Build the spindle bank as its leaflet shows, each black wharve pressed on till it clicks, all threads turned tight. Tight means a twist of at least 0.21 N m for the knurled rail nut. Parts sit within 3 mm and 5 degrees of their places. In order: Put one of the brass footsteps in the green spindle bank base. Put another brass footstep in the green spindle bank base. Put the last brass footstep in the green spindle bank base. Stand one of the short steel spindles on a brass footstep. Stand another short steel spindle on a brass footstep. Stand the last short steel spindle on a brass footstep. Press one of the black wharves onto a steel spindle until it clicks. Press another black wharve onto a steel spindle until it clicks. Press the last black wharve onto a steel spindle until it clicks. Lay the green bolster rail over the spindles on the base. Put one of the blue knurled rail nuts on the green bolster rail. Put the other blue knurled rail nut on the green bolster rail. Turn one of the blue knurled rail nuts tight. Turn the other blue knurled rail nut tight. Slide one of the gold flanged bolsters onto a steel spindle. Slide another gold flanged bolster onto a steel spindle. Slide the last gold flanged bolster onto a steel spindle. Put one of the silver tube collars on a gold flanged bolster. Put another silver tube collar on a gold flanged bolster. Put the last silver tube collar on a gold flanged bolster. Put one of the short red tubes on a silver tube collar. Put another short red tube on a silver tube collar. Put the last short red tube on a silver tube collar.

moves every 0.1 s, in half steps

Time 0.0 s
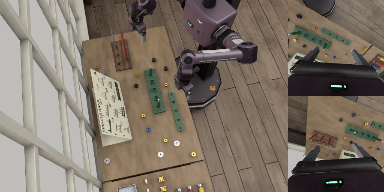C567 R478859503500600500557500418110e504786577 L541866412500600500557500418110e614795430

R500500503 L500498503
R501494504 L501494504
R503482503e499484496 L503482503e494484500
R503466503e497468494 L501466501e494466500
R503454503e500458494 L501454501e493456501
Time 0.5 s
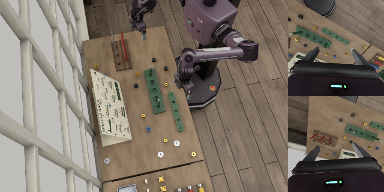C567 R478854503500600500557500418110e504782577 L541861412500600500557500418110e614791430

R500450503e503456492 L501448504e491456503
R500452503e502458493 L501450504e493456501
R500456503e500460494 L500454503e493458501
R500460503e497462494 L501460501e493460498
R501460501e497460494 L501460501e493460498
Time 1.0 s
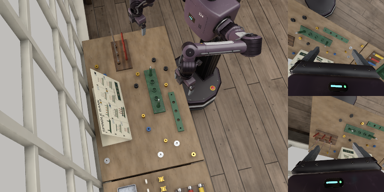C567 R478842504500600500557500418110e505770576 L541850412500600500557500418110e613780431

R503458503e499460496 L503458503e494458500
R503462503e499462496 L501462504e494460500
R501472504e492466497 L501472504e494466494
Re492482497 Le494482494
hold
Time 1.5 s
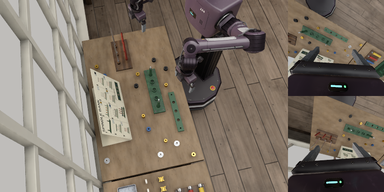C567 R478835504500600500557500418110e503761577 L541842412500600500557500418110e614770430

hold
R501496501
hold
hold
L500500500497504500500
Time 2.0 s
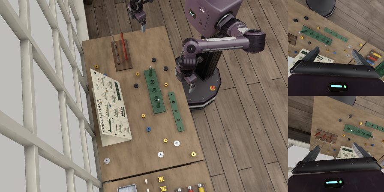C567 R478834503500600500557500418110e504761577 L541842412500600500557500418110e614771430

L496508493494510497500
L490520484489522494500e466502497
L482530476483534488500e455506494
L476540470479544484500e442510495
L469550466476556481500e434516495
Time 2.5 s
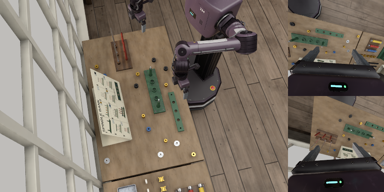C567 R478835503500600500557500418110e504761577 L536850405508599485529483406110e605772429

L464558466475566477500e427522493
L458564466473574473500e419528495
L449570471474582467500e414538497
L444576479475586463500e411548500
L439580489475586460500e412556502
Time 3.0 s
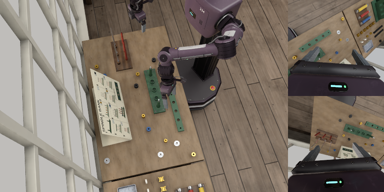C567 R478835503500600500557500418110e504761577 L522870397513588454451466420110e584780428

L439582501478586460500e416562506
L439582515481584460500e425566509
L443580525482578462500e431568512
L449574530482570464500e439568512
L456568535485562467500e449564513
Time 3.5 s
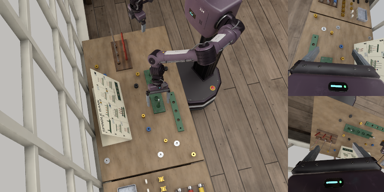C567 R478834504500600500557500418110e504761577 L507892402502575434403486481110e565797430

L463558536488552473500e459554515
L473544532492540480500e470542512
L483530525495526486500e483530508
L493516515496516493500
hold
